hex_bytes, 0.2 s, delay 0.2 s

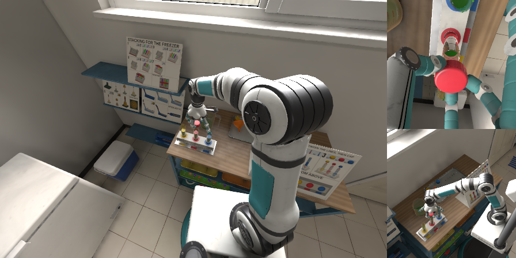R 20 588 499, 0 100 0, -89 0 -46, 33, tips 0 -24 145, 93 -30 144, 14 20 146, -15 20 146, -97 -31 142. Base. Camera 819, 0 79 61, 100 0 0

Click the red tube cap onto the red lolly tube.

8017FA7FA800800800E1C800800800800800800800800800800800800800800800800800800
